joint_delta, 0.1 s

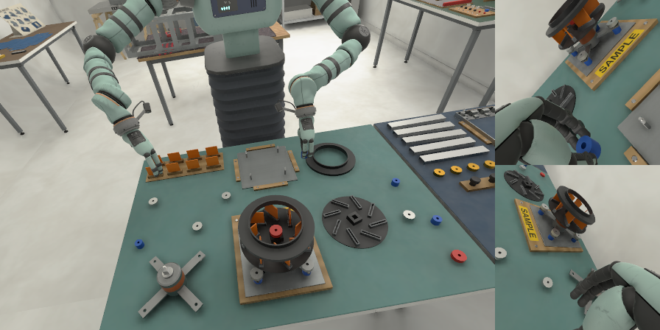R joints 35 59 -41 83 87 -52 4, 527 -327 176, 0 0 -100, 87 50 0, 40, tips 13 13 104, 18 65 105, 4 66 105. L joints 37 35 -63 94 35 -76 92, 468 129 85, 0 0 -100, -100 0 0, 13, tips 13 -27 104, 20 -54 106, 5 -52 105. Torso joints 401. Base. Camera 1098 -89 644, -74 3 -67, 13 99 -10

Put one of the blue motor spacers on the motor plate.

R500501500501500500501501t500500500i500500500m500500500 L520422491453489464524487t502484495i498510497m500506497 B500500500
